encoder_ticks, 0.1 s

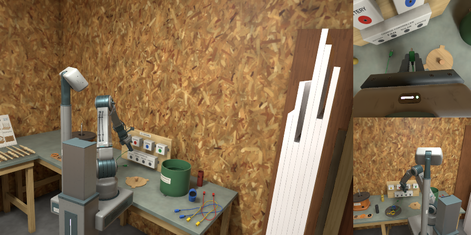R joints -47 21 -26 115 -29 30 76, 552 136 204, 44 -24 -87, -47 -88 0, 14. Torso joints 479. Base. Camera -1052 -821 892, 91 34 -22, 37 -93 8
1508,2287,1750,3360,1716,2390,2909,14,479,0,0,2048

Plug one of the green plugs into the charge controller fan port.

1563,2377,1790,3350,1709,2252,2841,0,479,0,0,2048
